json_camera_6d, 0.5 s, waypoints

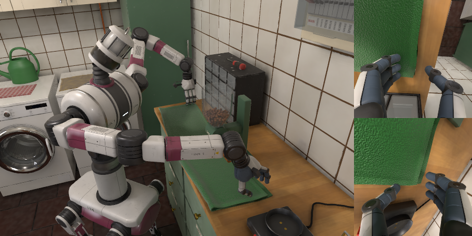R 287 247 964, 48 68 55, 67 -69 28, 55, tips 0 -37 145, 23 36 147, 0 35 147, -23 36 147. L 73 -113 1668, 7 87 48, -27 -45 85, 53, tips 0 36 145, 23 -35 147, 0 -34 147, -23 -35 147. Camera 1640, -6 -87 -49
{"right": {"position": [0.287, 0.247, 0.964], "rotation": [-0.572, -0.237, 0.785, 0.667, -0.691, 0.277], "gripper": 0.055, "thumb": [0.000, -0.037, 0.145], "index": [0.023, 0.036, 0.147], "middle": [0.000, 0.035, 0.147], "ring": [-0.023, 0.036, 0.147]}, "left": {"position": [0.073, -0.113, 1.668], "rotation": [-0.960, 0.187, -0.208, -0.271, -0.449, 0.851], "gripper": 0.053, "thumb": [0.000, 0.036, 0.145], "index": [0.023, -0.035, 0.147], "middle": [0.000, -0.034, 0.147], "ring": [-0.023, -0.035, 0.147]}}

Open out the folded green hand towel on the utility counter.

{"right": {"position": [0.281, 0.251, 0.968], "rotation": [-0.870, 0.114, 0.480, 0.303, -0.644, 0.702], "gripper": 0.055, "thumb": [0.000, -0.038, 0.145], "index": [0.023, 0.036, 0.147], "middle": [0.000, 0.036, 0.147], "ring": [-0.023, 0.036, 0.147]}, "left": {"position": [0.074, -0.113, 1.668], "rotation": [-0.960, 0.188, -0.207, -0.271, -0.442, 0.855], "gripper": 0.056, "thumb": [0.000, 0.037, 0.145], "index": [0.023, -0.036, 0.147], "middle": [0.000, -0.036, 0.147], "ring": [-0.023, -0.036, 0.147]}}
